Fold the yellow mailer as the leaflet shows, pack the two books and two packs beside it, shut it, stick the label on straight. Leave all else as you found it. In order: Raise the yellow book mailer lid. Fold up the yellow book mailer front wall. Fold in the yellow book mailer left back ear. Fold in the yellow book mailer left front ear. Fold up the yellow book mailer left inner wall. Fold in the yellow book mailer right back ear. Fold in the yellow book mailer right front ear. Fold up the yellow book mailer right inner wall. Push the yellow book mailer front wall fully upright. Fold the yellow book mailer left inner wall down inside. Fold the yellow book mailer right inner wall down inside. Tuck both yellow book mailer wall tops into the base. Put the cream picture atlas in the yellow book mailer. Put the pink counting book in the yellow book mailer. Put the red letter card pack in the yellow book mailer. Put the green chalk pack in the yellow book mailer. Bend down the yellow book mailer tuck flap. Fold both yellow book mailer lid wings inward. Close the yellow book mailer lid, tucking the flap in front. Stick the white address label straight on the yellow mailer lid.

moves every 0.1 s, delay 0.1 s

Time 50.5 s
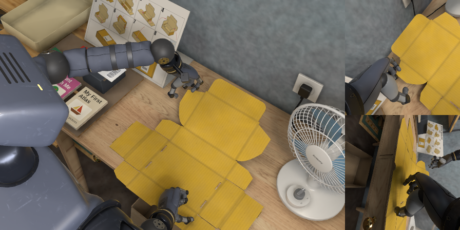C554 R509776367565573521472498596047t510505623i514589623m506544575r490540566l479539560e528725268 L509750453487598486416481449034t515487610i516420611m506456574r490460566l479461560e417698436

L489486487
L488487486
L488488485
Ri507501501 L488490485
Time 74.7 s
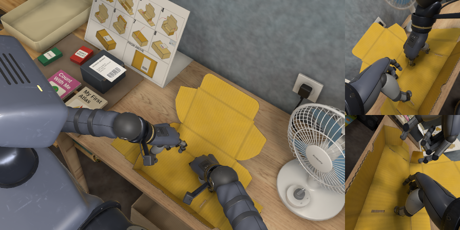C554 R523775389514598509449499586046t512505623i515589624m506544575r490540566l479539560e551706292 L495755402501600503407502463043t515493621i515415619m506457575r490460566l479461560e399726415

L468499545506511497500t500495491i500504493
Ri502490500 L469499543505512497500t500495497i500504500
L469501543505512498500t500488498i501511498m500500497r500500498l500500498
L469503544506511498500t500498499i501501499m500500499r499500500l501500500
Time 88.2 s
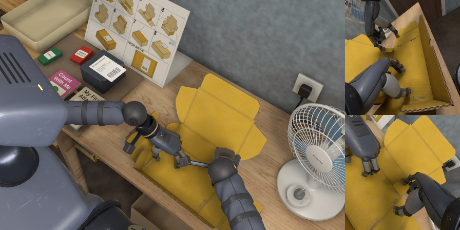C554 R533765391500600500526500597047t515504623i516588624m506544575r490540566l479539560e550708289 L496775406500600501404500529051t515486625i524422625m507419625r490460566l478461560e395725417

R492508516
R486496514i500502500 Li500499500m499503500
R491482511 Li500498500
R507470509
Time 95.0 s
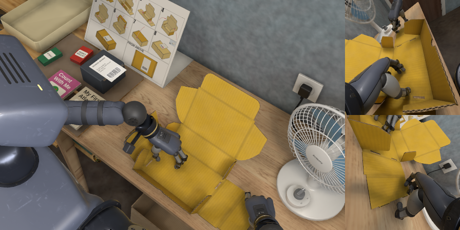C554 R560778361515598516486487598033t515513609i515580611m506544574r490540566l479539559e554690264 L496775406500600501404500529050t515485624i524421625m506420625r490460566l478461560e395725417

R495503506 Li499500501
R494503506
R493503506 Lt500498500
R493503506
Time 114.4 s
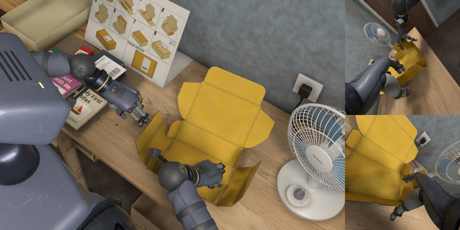C554 R524757377512599496575494566096t515488623i524606624m506607625r490540566l479539559e533725290 L470740422524597505414518548048t515484624i524421625m506421625r490460565l479461559e360692432

R518483513497497503500 L531495479498488512500t500505501r500500501l500500501
R521491520495496504500e513489518 L532498479498487512500t499508501i500497501
R521496524495495505500 L531499478499487512500
R521497524495495505500 L531500478499487512500m500499500
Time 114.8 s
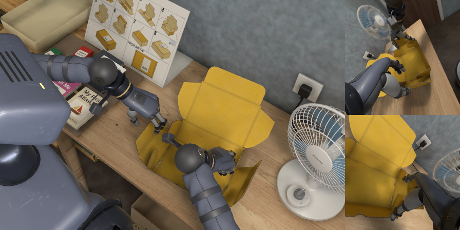C554 R531751383507599491572501569096t515488623i524606624m506607625r490540566l479539559e538721295 L483737413505600505405503532049t515485625i524421626m506421625r490460566l479461560e378698436

R521498524495495505500 L531505477499488512500
R521499524495495505500 L530513477499489512500
R521500524495495506500 L523528482499492508500
R520499523495495505500 L515541487499496503500
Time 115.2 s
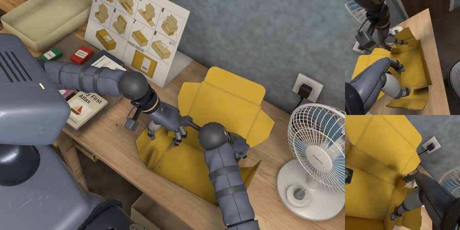C554 R540750394499599483566513574096t515488623i524606624m506607625r490540566l479539559e541717305 L495742403486599503402486515050t515486625i523421626m506421625r490460566l479461560e403704435

R511498515 L508547491
R503499505500499500500 L504546493e500516488
L501541494
R500500498 L499535496
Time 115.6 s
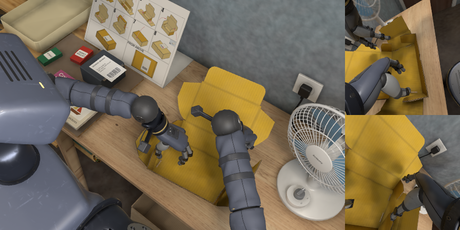C554 R544750399497598479562518576096t515488623i524606624m506607625r490540566l479539559e542714311 L498762399484599502402484513050t515486625i523421626m506420625r490460566l479461560e407712429

L498529498
L498523500
L499517500
L500513499
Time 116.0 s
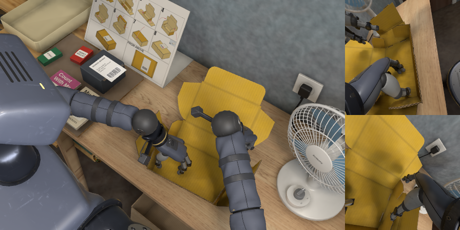C554 R544750399497598480562518576096t515488623i524606624m506607625r490540566l479539559e542715311 L498774399484599502402484513050t515486625i523421626m506420625r490460566l479461560e406717425

L499509499
Li501496501
hold
Li502494501m500498501
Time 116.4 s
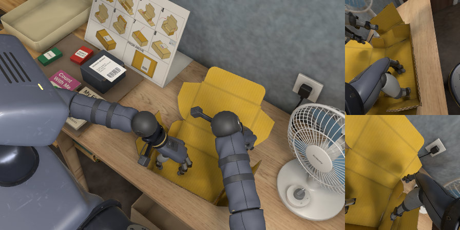C554 R544750398497598480562517576096t515488623i524606624m506607625r490540566l479539559e542715311 L499774398487599501402487513047t515486625i523425625m506422625r490460566l479461560e405717424

R501502500 Li502493500
R501509500 L497508500i502492500
R500517499 L497508500m500497501
R500517499 Li502492501
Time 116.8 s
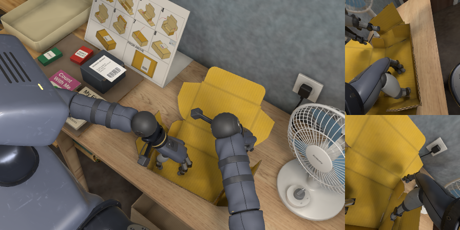C554 R544753398497598480563518576096t515488623i524606624m506607625r490540566l479539559e542715310 L499774398487599502402487513048t515486625i524424625m506422625r490460566l479461560e405718424

R500512499 Li501491501
R496506495
R492503489501500499500 Li501491501m500497502
R490502486m500497501e502502486 Li501490501
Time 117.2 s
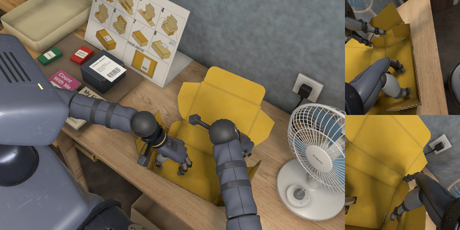C554 R543756397498598481563517576096t515488623i524606624m506609624r490540566l479539559e540717309 L499774398487599502402487513048t515486625i524423625m506421625r490460566l479461560e405717424

R490503486501500499500e501502486
R490505486501500500500m501494502e499503486 Li501490501
R490507486500500500500m501493502
R490510485m501492502 Li501490501
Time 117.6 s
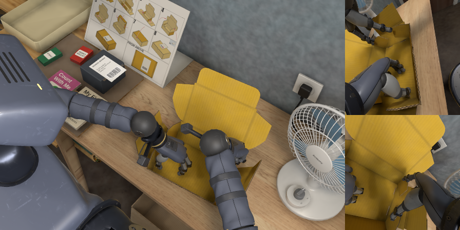C554 R539756391501599485563511577096t515488623i524606624m506611624r490540566l479539559e541718302 L498774398487599502402487513049t515486625i524422625m506421625r490460566l479461560e405717424

R491512485m501491502 Li502489501
R493514487
R495515490497500503500
R498511495m501501501
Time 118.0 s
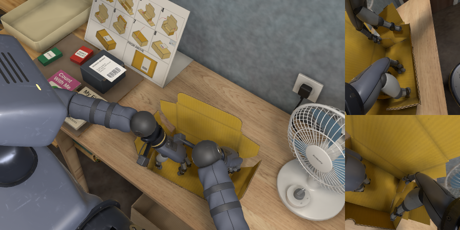C554 R535759386502599485563510577096t515488623i524606624m506601625r490540566l479539559e540720297 L498774398487599502402487513050t515486625i524422626m506420626r490460566l479461560e405717425

Rm501501501 Li501489500
Rm502500502
Rm502501502
hold
R501510498m502502501 Li502488500
hold
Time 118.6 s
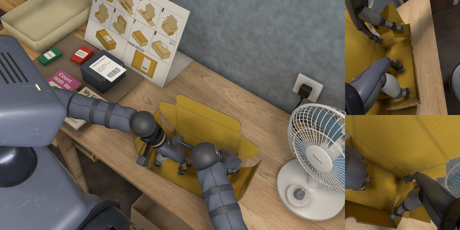C554 R534759385502599486563510577096t515488623i524606624m506604625r490540566l479539559e539720296 L498774398487599502402487513050t515486625i524421626m506420626r490460566l479461560e405717425

Rm503502501
Rm503503501 Lm500499501
Li501489499
Rm502504501 Lm500499500
hold
Rm502504501 Li501492500m501499501
Rm502505501 Li501493501m501500501
Li501494501
hold
Rm503506500 Li500494501
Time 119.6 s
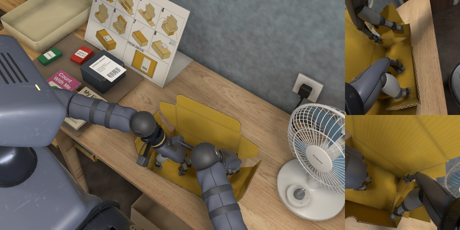C554 R534759385502599486563510577096t515488623i524606624m506605626r490540566l479539559e539720296 L498774398487599502402487513051t515486625i524418625m506420626r490460566l479461560e405717424

Li500495501
L499509501499501504500i500495500
R502511499497500505500m503507500 L500509503495505506500i501496500
R502511499498500506500 L500509506490509507500
R502511499498500506500 L500509507488510507500
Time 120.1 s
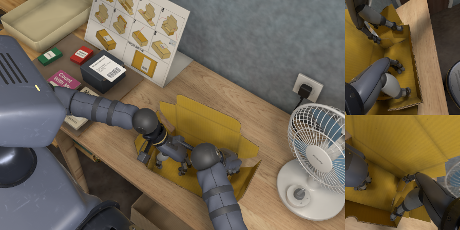C554 R534758385501599486563510577096t515488623i524606624m507605626r490540566l479539559e540720295 L499774399485599497403486518051t515486625i523418625m507421625r490460566l479461560e406716425

R502511499498500506500 L500509507488510507500i501497500m500498501
R502512499498500506500m502508499 L500509506488511508500i501498500
R502512499498501506500 L499508507488511508500i501500500
R502512499498501506500 L499508507487510507500i500503500m499495503
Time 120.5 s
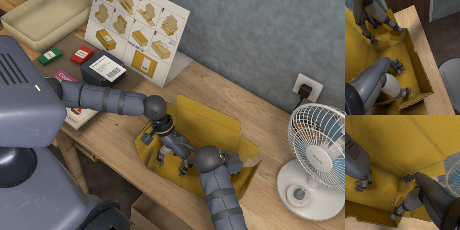C554 R534758384498599489563509577096t515488623i524606624m507605625r490540566l479539559e540720293 L499774400477596483408484536051t515486625i525416625m507423623r490460566l479461560e411714427

R502512499498500506500m501508500 L499508507487510507500i499504500
R502512499498500506500 L500508506488511507500m499494504
Rm501508500 L500509505490509506500i499502500
R502512500497500505500 L498509502499501504500
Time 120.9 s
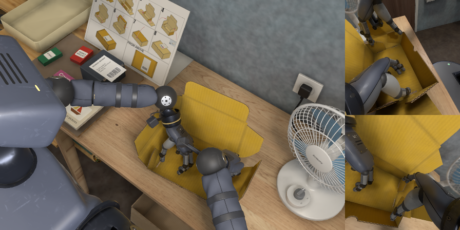C554 R535758384495600492564509577096t515488623i524606624m507606625r490540566l479539559e540720291 L500773402467590471416487552049t515486625i524420626m506423624r490460566l479461560e419713425

R502512500m500508500 L496508498508494501500m500492504
Rm500509500 L495508496512491499500
L495509496512490499500m499491504e481499507
L495509496512491499500m499491504
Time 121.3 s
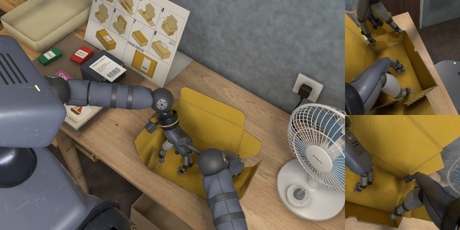C554 R534758384494600493564509577096t515488623i524606624m506606625r490540566l479539559e540720291 L499773401473594478411484543049t515486625i523420626m507423625r490460566l479461560e416713426

Rm501509499 L496509496512491499500m499490504
L496510496512490499500m499490503
R502511500 L496510496511491499500
Rm501509500 L497510499506495501500
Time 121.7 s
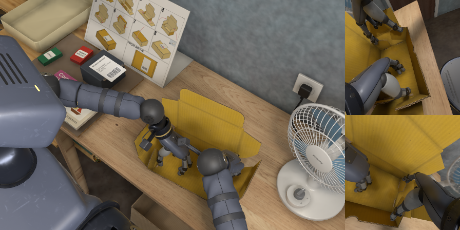C554 R534758384494600493564509577096t515488623i524606624m506606625r490540566l479539559e540720291 L499773399481598492405484526050t515486625i523420626m506422626r490460566l479461560e410712428

R503511500
L499509502m500491502
hold
Rm500509499 L499505502500499503500t500503500i500497500m501487502
R502511500496500505500 L500490502502497502500
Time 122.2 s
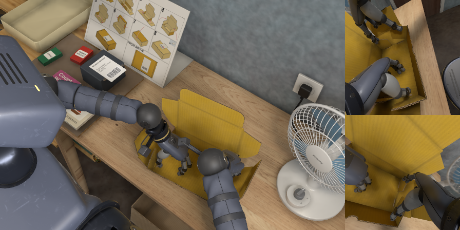C554 R535758384494600493564509577096t515488623i524606624m507606625r490540566l479539559e540720291 L498773399482598495404484523050t515486625i523420626m506421625r490460566l479461560e408713428

R503511499497500506500 L502473501504496500500m501487502
R503511498498500506500 L504462501505495498500m500500499
R502511497498500506500m500508500 L501463497504496498500m500508498
R502511498497501506500 L494474485504500495500m500508498
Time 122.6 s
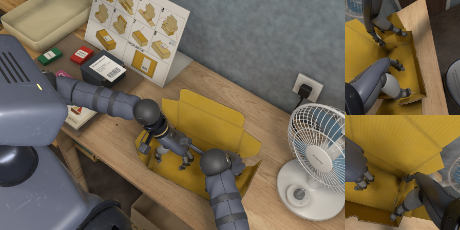C554 R535758384491599494563510577096t515488623i524606624m507608625r490540566l479539559e540720289 L499763399483599499403484517060t515488625i523418626m507409627r490460566l479461560e408710430

R502511498497501506500 L487486473503505492500m500505499
R502511498498500506500m499506500 L481497464502508491500
R502511498498500506500 L480504461501508491500e481511493
R502511498497501506500m499505500 L484512467501507493500
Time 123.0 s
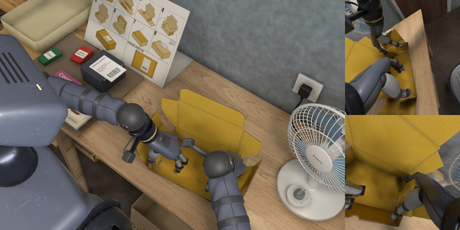C554 R535758384488599497563510577096t515488623i524606624m507609625r490540566l479539559e540719288 L493755388495600505402494521056t515489625i523418626m507417625r490460566l479461560e402712430

R502511498497501506500 L490518479501505495500
R502511498497500506500m498503501 L497521493500503497500
R502511498498500506500 L503520504
R502511498498501506500m498502501 L507511511
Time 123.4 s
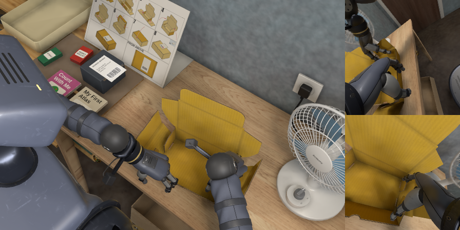C554 R535758384484599499563511577096t515488623i524606624m507609625r490540566l479539559e540719286 L488762378504600506404502529056t515489625i523418626m507417625r490460566l479461560e396716426

R502511497497501507500m498502501 L509502514
R501511497497501507500m498501501 L510498516
R501512497498501505500 L509499515
R500515495502500500500m497500501 L506501509
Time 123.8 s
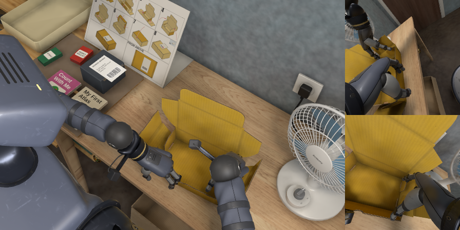C554 R535758384480598502563512577096t515488623i524606624m508610625r490540566l479539559e540719284 L491763383504600506404502529056t515489625i523418626m507418625r490460566l479461560e397715427

R498518494506500496500m497499502 Lm499500500
R497519493508501494500m496498502
R498518493507501494500m496497502e491503482 L498501501
R499515496502500498500m496494502e496501491 L485499499500500499500
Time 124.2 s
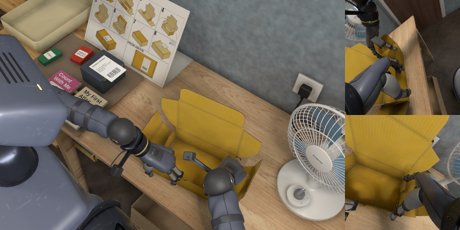C554 R535760382489598514564496577096t515488623i524606624m508612625r490540566l479539559e537721276 L492763385504600506404502529056t515489625i523418626m507418625r490460566l479461560e397714428

Rm496492502 L471495499500500497500
Rm496490502 L461492509501500495500
R501510499m496489502 L455490520501501494500
R502510500m496487502 L453489524501501494500
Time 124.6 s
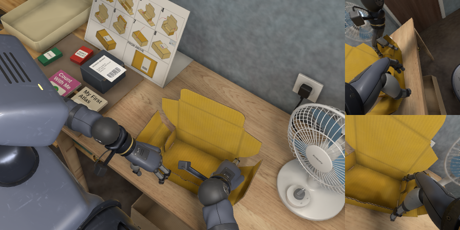C554 R534762382493598519563489577096t515487622i524606624m507613624r490540566l479539559e535721274 L481761386509599507404507529056t515489625i523418626m506418625r490460566l479461560e384712429

Rm497487503 L454489525501501494500
Rt500502501m497486503 L454489525501501494500
R501510498t500503501m497486503 L458489527501500494500
Rm497485503 L470491533500500495500
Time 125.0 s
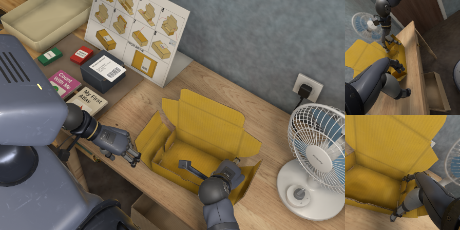C554 R535762383493598519563489577096t515486622i524606624m506611624r490540566l479539559e536721274 L460756397519598509406515531056t515489625i523418626m506418625r490460566l479461560e356694429

R501510499m497484503 L486494537500501496500
R502510499t500503500m497483504 L508496538
Rt500502500m498482504 L525499537
Rt500500499 L532501535500500500500e527504517
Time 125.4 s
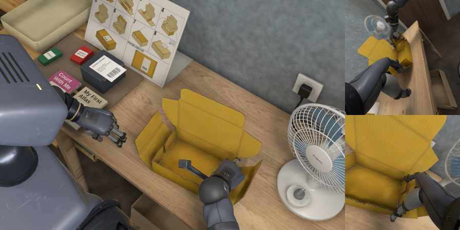C554 R535761383493598519563489577096t515486622i524606624m506610624r490540566l479539559e536721274 L453752412526596510407522531056t515489625i523418626m506418625r490460566l479461560e348680429

R501511498t499499499m498482503 L529501530
Rt499499500 L517500518
R500511498495501504500m498483503
Rm498483503 L501500501
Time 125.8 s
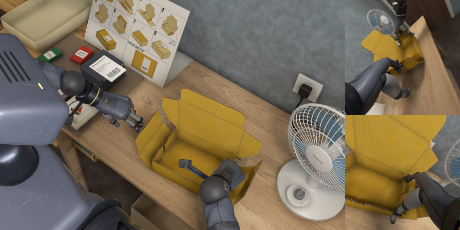C554 R535761383494598520563488577096t515483620i524606624m506608625r490540566l479539559e535721274 L464752424526596509408522531056t515489625i523418626m506418625r490460566l479461560e357681435

hold
R500512497
hold
Rm499483502
hold
L502501501
Rm498483503
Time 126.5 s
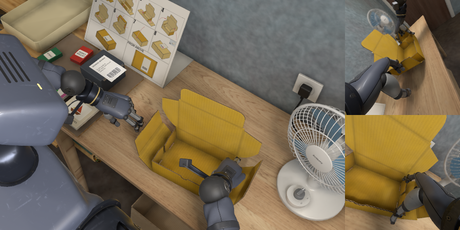C554 R535761383494598519563489577096t514482620i524606624m506606625r490540566l479539559e536721275 L464752424526596510407522531056t515489625i523418626m506418625r490460566l479461560e357681435

hold
hold
L512500496500501501500
L523499492500502501500
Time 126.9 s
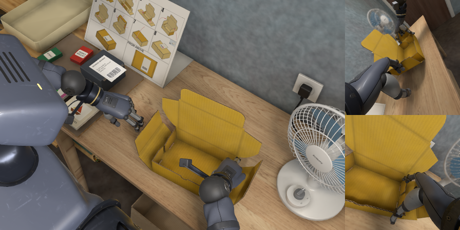C554 R535761383494598519563489577096t514483620i524606624m506606625r490540566l479539559e536721275 L465752424525596510407521531056t515489625i523418626m506418625r490460566l479461560e357681435

L527496489500503501500
L526494488501504501500
Rm498484502 L526495488501504500500
L526497488500504499500
